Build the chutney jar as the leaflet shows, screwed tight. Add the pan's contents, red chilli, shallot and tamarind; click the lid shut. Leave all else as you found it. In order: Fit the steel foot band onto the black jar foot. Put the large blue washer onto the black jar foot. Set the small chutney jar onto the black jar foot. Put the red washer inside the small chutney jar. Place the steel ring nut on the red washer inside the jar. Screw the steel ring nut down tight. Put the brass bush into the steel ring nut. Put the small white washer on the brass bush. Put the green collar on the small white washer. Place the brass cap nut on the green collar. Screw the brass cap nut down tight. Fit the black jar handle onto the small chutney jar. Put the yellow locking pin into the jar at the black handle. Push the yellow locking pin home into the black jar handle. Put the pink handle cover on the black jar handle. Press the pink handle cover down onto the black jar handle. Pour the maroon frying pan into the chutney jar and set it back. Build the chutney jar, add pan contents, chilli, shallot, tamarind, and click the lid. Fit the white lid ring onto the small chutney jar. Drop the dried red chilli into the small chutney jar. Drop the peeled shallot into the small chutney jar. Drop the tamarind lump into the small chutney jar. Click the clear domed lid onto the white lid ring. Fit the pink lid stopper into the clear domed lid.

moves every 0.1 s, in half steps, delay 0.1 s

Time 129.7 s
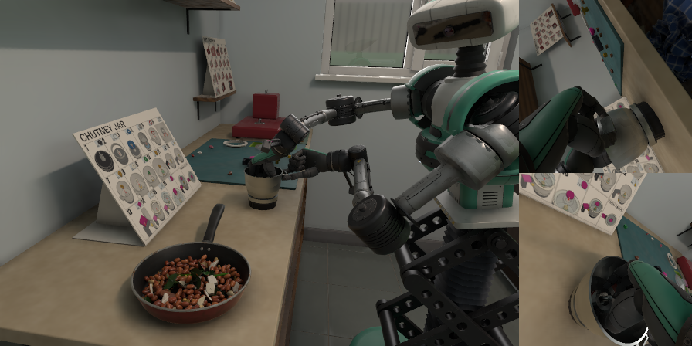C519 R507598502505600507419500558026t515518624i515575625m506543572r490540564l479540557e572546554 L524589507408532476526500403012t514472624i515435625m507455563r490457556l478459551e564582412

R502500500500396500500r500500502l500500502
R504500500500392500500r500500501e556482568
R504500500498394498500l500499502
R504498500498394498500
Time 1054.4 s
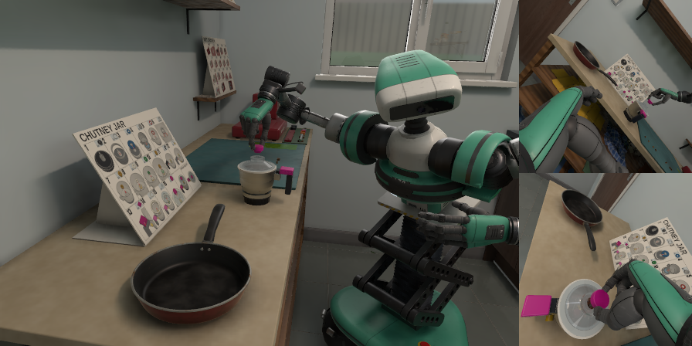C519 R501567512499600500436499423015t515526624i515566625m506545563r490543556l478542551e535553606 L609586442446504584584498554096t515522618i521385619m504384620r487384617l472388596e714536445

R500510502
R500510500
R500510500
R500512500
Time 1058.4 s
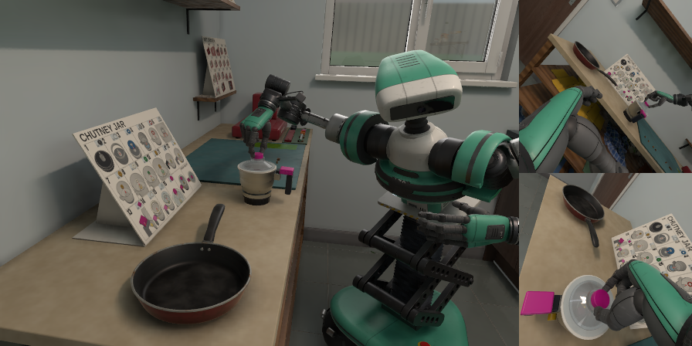C519 R501573512498600500436499423015t515526624i515566625m506545563r490543556l478542551e535555608 L609586442446504584584498554096t515522618i521385619m504384620r487384617l472388596e714536445

hold
hold
hold
hold
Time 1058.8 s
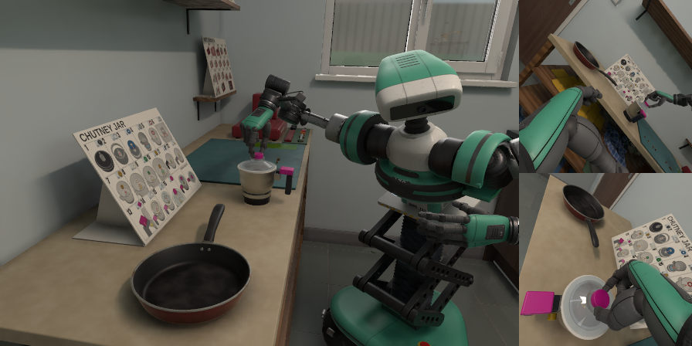C519 R501573512498600500436499423015t515526624i515566625m506545563r490543556l478542551e535555608 L609586442446504584584498554096t515522618i521385619m504384620r487384617l472388596e714536445

hold
hold
hold
hold
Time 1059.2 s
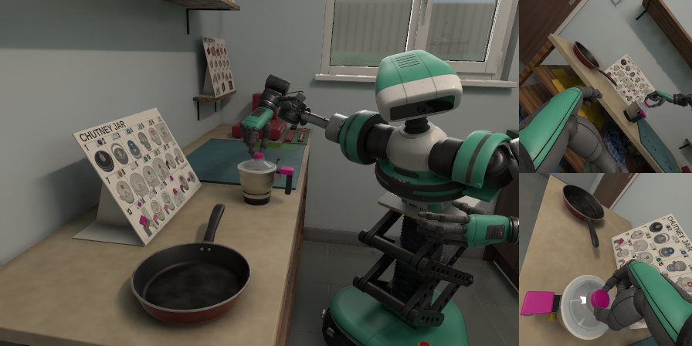C519 R501573512498600500436499423015t515526624i515566625m506545563r490543556l478542551e535555608 L609586442446504584584498554096t515522618i521385619m504384620r487384617l472388596e714536445

hold
hold
hold
hold
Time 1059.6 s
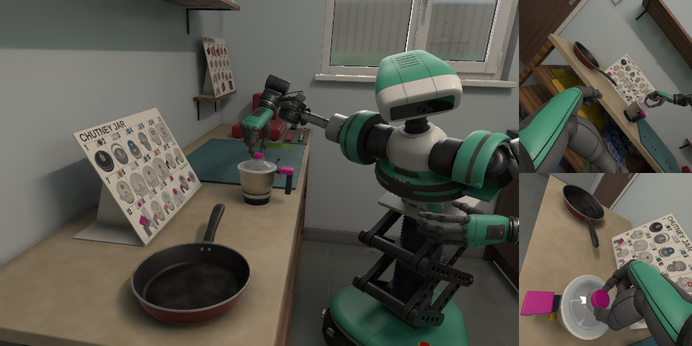C519 R501573512498600500436499423015t515526624i515566625m506545563r490543556l478542551e535555608 L609586442446504584584498554096t515522618i521385619m504384620r487384617l472388596e714536445

hold
hold
hold
hold
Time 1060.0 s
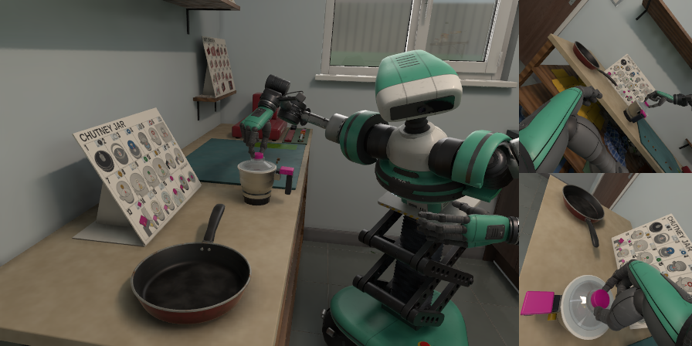C519 R501573512498600500436499423015t515526624i515566625m506545563r490543556l478542551e535555608 L609586442446504584584498554096t515522618i521385619m504384620r487384617l472388596e714536445

hold
hold
hold
hold
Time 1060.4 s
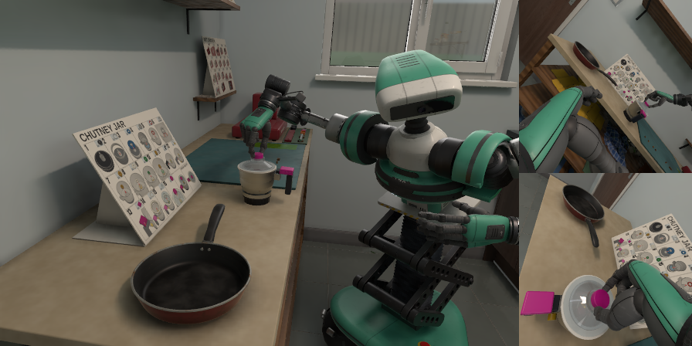C519 R501573512498600500436499423015t515526624i515566625m506545563r490543556l478542551e535555608 L609586442446504584584498554096t515522618i521385619m504384620r487384617l472388596e714536445

hold
hold
hold
hold
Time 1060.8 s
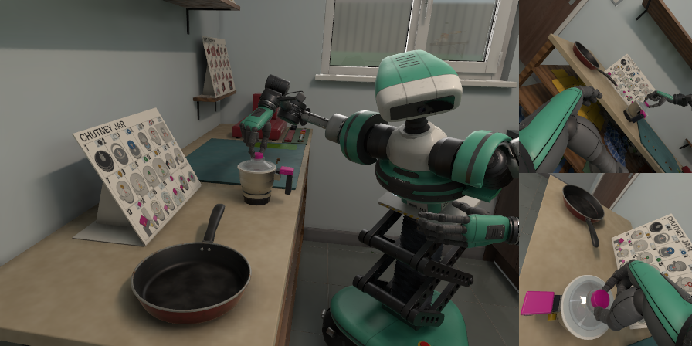C519 R501573512498600500436499423015t515526624i515566625m506545563r490543556l478542551e535555608 L609586442446504584584498554096t515522618i521385619m504384620r487384617l472388596e714536445

hold
hold
hold
hold
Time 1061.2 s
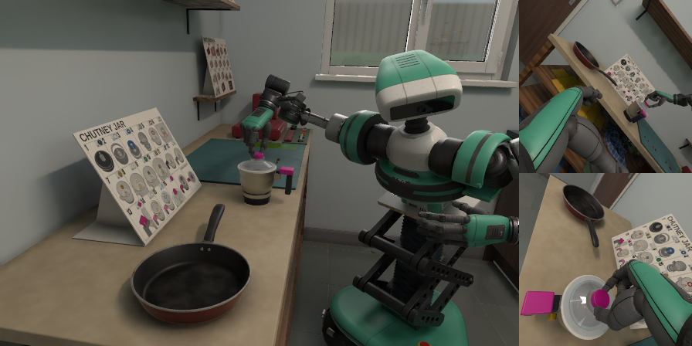C519 R501573512498600500436499423015t515526624i515566625m506545563r490543556l478542551e535555608 L609586442446504584584498554096t515522618i521385619m504384620r487384617l472388596e714536445

hold
hold
hold
hold
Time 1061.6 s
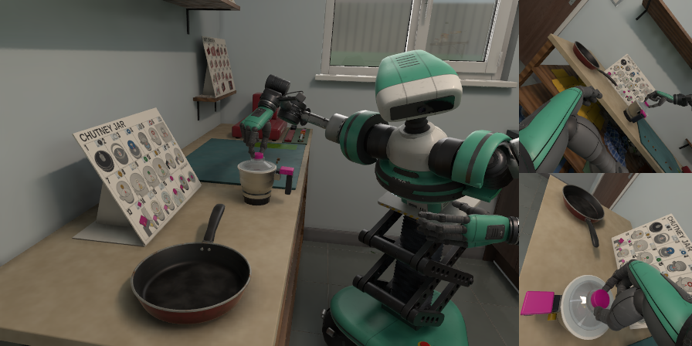C519 R501573512498600500436499423015t515526624i515566625m506545563r490543556l478542551e535555608 L609586442446504584584498554096t515522618i521385619m504384620r487384617l472388596e714536445

hold
hold
hold
Rt502529490
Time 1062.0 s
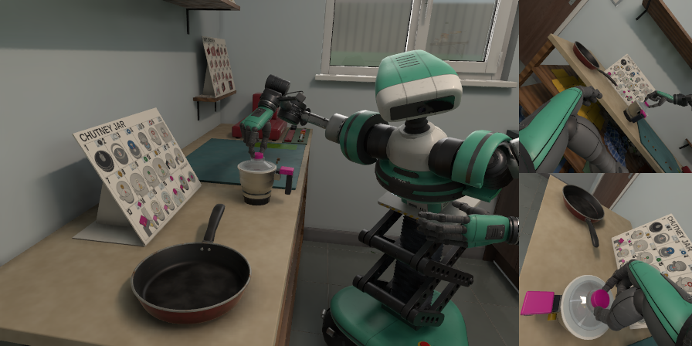C519 R501573512498600500436499423015t515526624i515566625m506545563r490543556l478542551e535555608 L609586442446504584584498554096t515522618i521385619m504384620r487384617l472388596e714536445

hold
hold
hold
hold
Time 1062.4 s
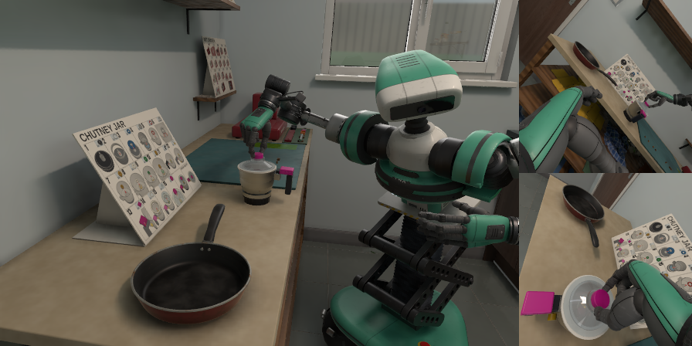C519 R501573512498600500436499423015t514526624i515566625m506545563r490543556l478542551e535555608 L609586442446504584584498554096t515522618i521385619m504384620r487384617l472388596e714536445

hold
R498508500t501515496i502486496
R498506500t501500500i500499500
Rt500499500i500501500
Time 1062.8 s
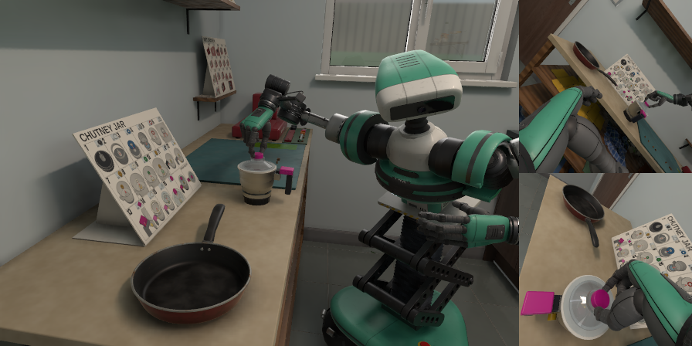C519 R501573512498600500436499423015t514525624i515567625m506545563r490543556l478542551e535555608 L609586442446504584584498554096t515522618i521385619m504384620r487384617l472388596e714536445

Rt500499500i500502500
Rt500499500i500502500
R500500502t500498500i500502500
R500484500t500492500i500509500m500499504r500498504l500498503
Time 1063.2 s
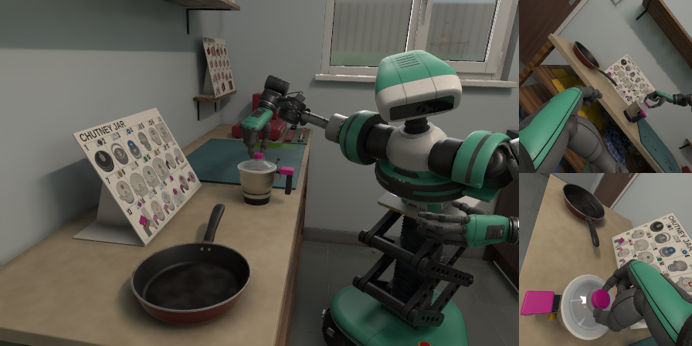C519 R501574512498600500436499423019t515523624i515569625m506545563r490543556l478542551e535555608 L609586442446504584584498554096t515522618i521385619m504384620r487384617l472388596e714536445

R500468504t500488500i500514500m500499507
R503456518t500492500i500510500m500498507r500498507l501498506
R505458538i500503500m500500506l501500504
R507468564m500500504l501500502
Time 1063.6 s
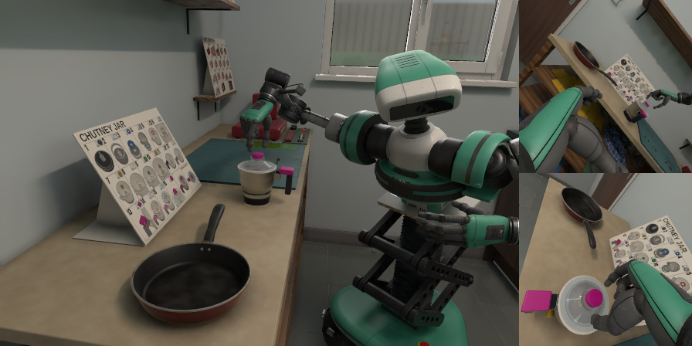C519 R501567514498600500436499423034t514513624i515581625m506543570r490541561l478540555e536553608 L609586442446504584584498554096t515522618i521385619m504384620r487384617l472388596e714536445

R509478584m500501503r500500502l500500502
R510484594r500500502
R510486596r500500502
R510486594t500501500m500500501r500500502l500500501
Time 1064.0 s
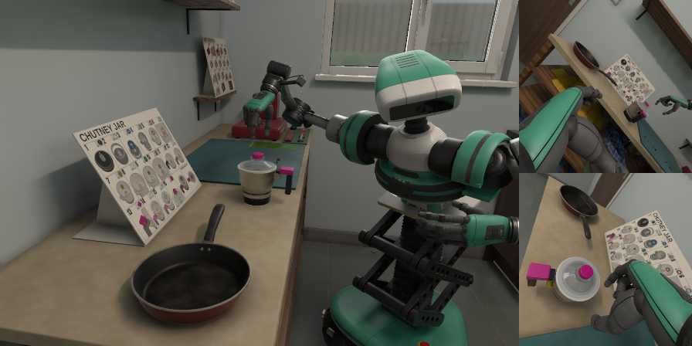C519 R503563532498600500436499423034t514512624i515580625m506544574r490541565l478540558e541558617 L609586442446504584584498554096t515522618i521385619m504384620r487384617l472388596e714536445

R509484588
R510486573l501500501
R507490556
R503496532
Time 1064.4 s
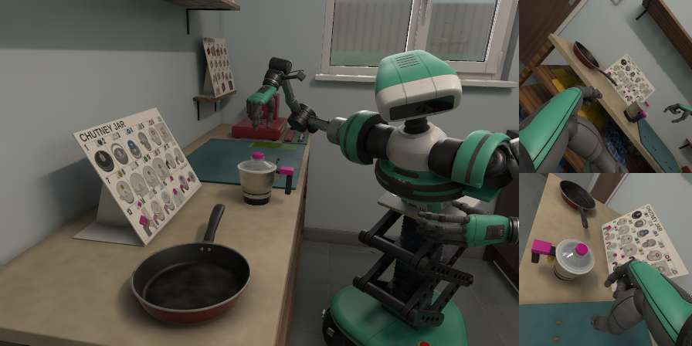C519 R505560549498600500436499423034t514513624i515580625m506544574r490541566l479540559e548565625 L609586442446504584584498554096t515522618i521385619m504384620r487384617l472388596e714536445

hold
hold
hold
hold
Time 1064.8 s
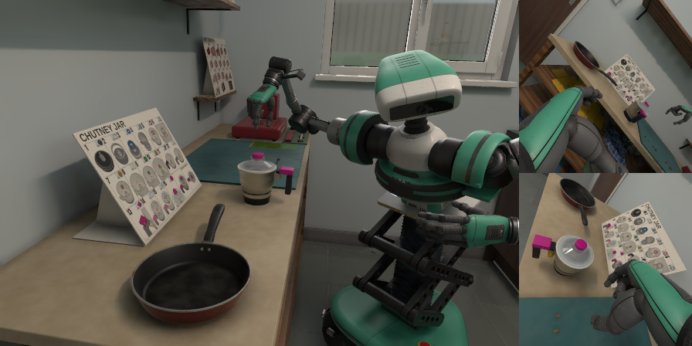C519 R505559552498600500436499423034t514513624i515580625m506544574r490541566l479540559e549566627 L609586442446504584584498554096t515522618i521385619m504384620r487384617l472388596e714536445

hold
hold
hold
hold
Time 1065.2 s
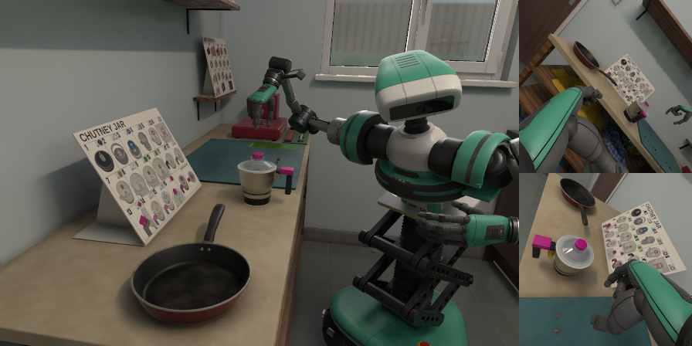C519 R505559552499600500436499423034t514513624i515580625m506544574r490541566l479540559e549566627 L609586442446504584584498554096t515522618i521385619m504384620r487384617l472388596e714536445

hold
hold
hold
hold
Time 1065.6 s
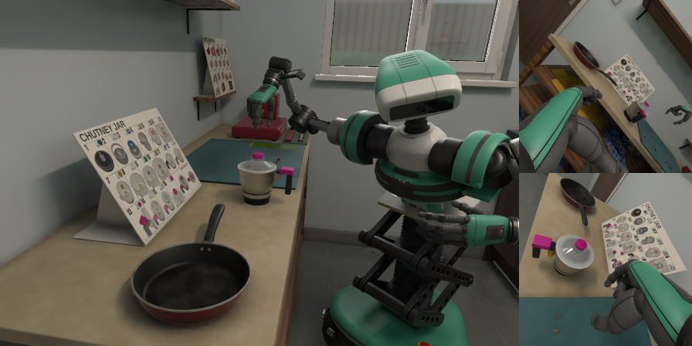C519 R505559552499600500436499423034t514513624i515580625m506544574r490541566l479540559e549566627 L609586442446504584584498554096t515522618i521385619m504384620r487384617l472388596e714536445

hold
hold
hold
hold
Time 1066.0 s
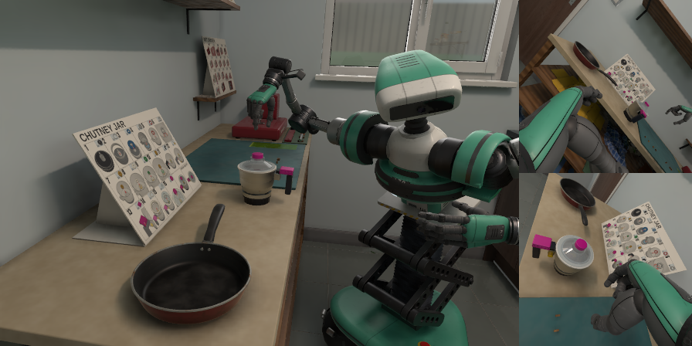C519 R505559552499600500436499423034t514513624i515580625m506544574r490541566l479540559e549566627 L609586442446504584584498554096t515522618i521385619m504384620r487384617l472388596e714536445

hold
hold
hold
hold
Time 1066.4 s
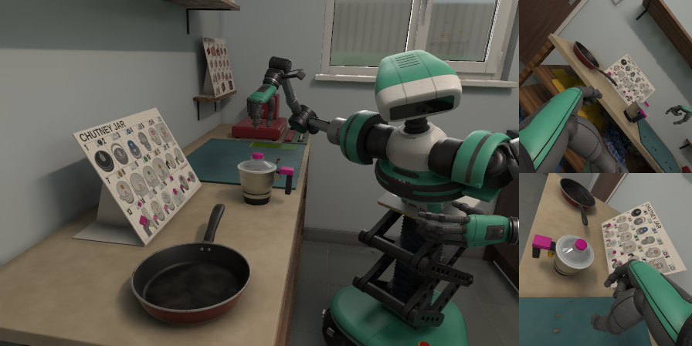C519 R505559552499600500436499423034t514513624i515580625m506544574r490541566l479540559e549566627 L609586442446504584584498554096t515522618i521385619m504384620r487384617l472388596e714536445

hold
hold
hold
hold
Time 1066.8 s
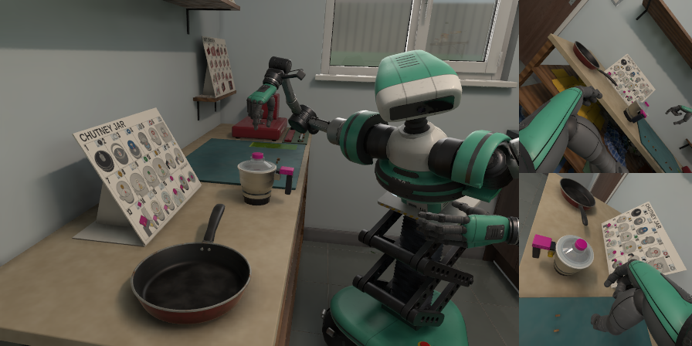C519 R505559552499600500436499423034t514513624i515580625m506544574r490541566l479540559e549566627 L609586442446504584584498554096t515522618i521385619m504384620r487384617l472388596e714536445

hold
hold
hold
hold
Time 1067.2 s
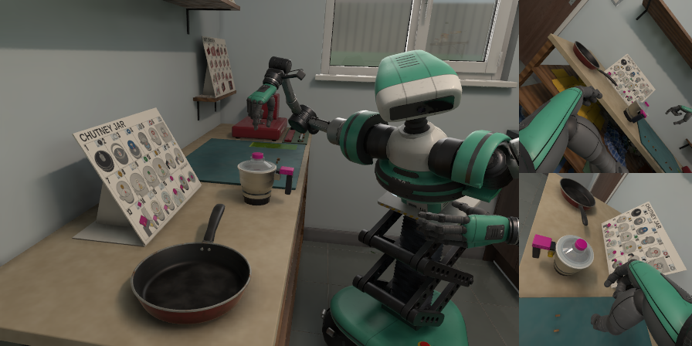C519 R505559552499600500436499423034t514513624i515580625m506544574r490541566l479540559e549566627 L609586442446504584584498554096t515522618i521385619m504384620r487384617l472388596e714536445

hold
hold
hold
hold
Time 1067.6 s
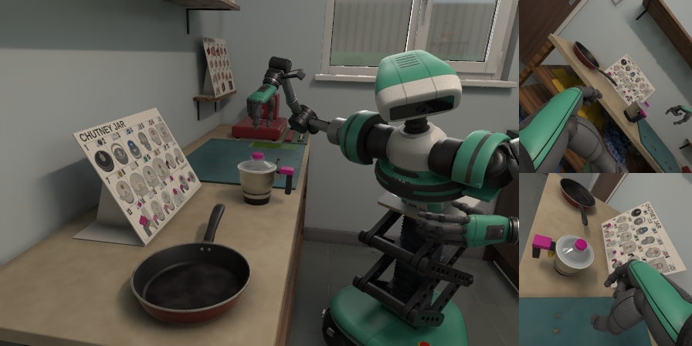C519 R505559552499600500436499423034t514513624i515580625m506544574r490541566l479540559e549566627 L609586442446504584584498554096t515522618i521385619m504384620r487384617l472388596e714536445

hold
hold
hold
hold
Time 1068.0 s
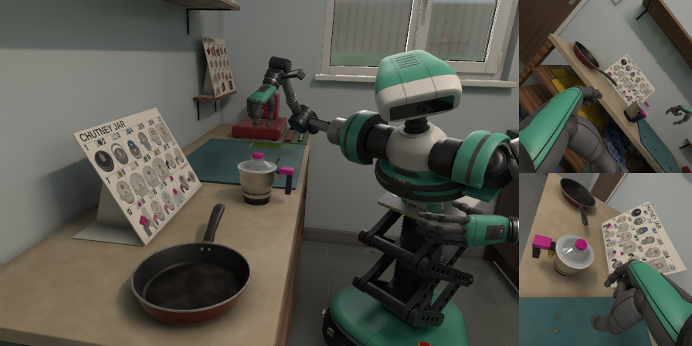C519 R505559552499600500436499423034t514513624i515580625m506544574r490541566l479540559e549566627 L609586442446504584584498554096t515522618i521385619m504384620r487384617l472388596e714536445

hold
hold
hold
hold
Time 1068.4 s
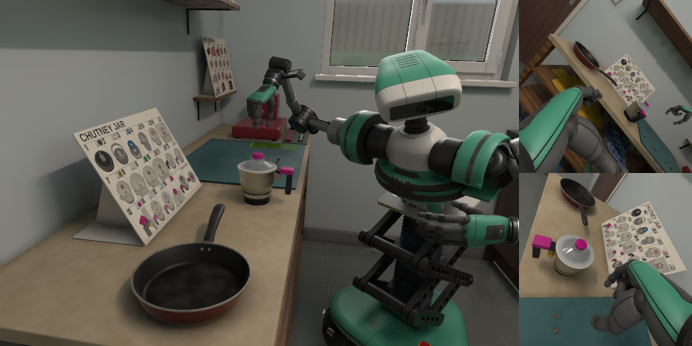C519 R505559552499600500436499423034t514513624i515580625m506544574r490541566l479540559e549566627 L609586442446504584584498554096t515522618i521385619m504384620r487384617l472388596e714536445

hold
hold
hold
hold
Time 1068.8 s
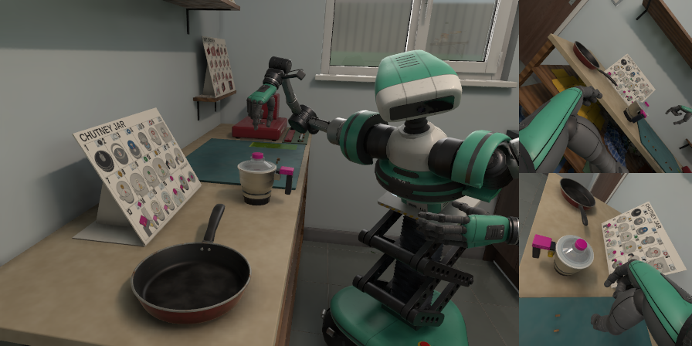C519 R505559552499600500436499423034t514513624i515580625m506544574r490541566l479540559e549566627 L609586442446504584584498554096t515522618i521385619m504384620r487384617l472388596e714536445

hold
hold
hold
hold
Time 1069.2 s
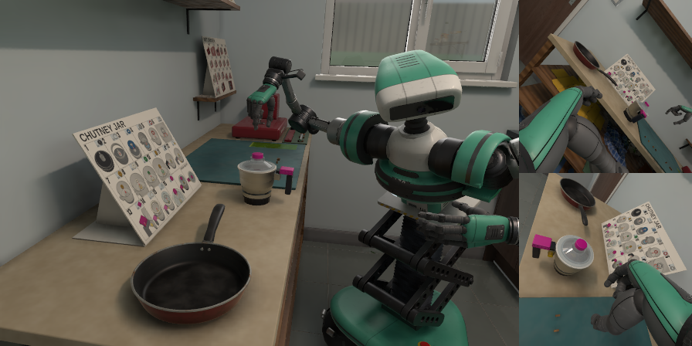C519 R505559552499600500436499423034t514513624i515580625m506544574r490541566l479540559e549566627 L609586442446504584584498554096t515522618i521385619m504384620r487384617l472388596e714536445

hold
hold
hold
hold
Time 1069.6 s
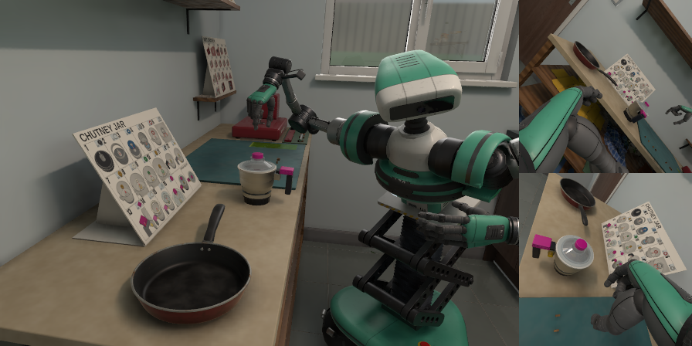C519 R505559552499600500436499423034t514513624i515580625m506544574r490541566l479540559e549566627 L609586442446504584584498554096t515522618i521385619m504384620r487384617l472388596e714536445

hold
hold
hold
hold
